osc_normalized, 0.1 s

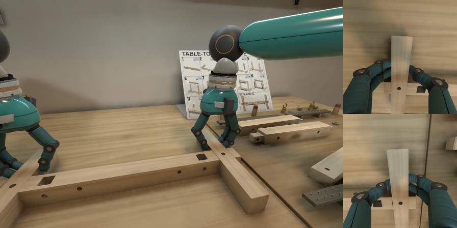R 500 -200 37, -1 2 -100, 1 -100 -2, 30, tips 0 -24 145, 12 23 145, -12 23 145. L 500 211 40, -2 -1 -100, 1 -100 1, 30, tips 0 24 145, 12 -23 146, -12 -23 146. Base. Head -13 22. Camera 198 -20 258, 90 -20 -38, -22 -98 0

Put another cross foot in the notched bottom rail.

[0.000, 0.000, 0.000, 0.000, 0.000, 0.000, 0.50, 0.000, -0.007, 0.001, 0.000, 0.011, 0.001, 0.000, 0.011, 0.001, 0.001, -0.002, 0.001, -0.004, 0.003, 0.000, 0.50, 0.000, 0.014, -0.001, 0.000, -0.014, 0.001, 0.000, -0.014, 0.001, 0.000, 0.000, 0.000, 0.000, 0.000]
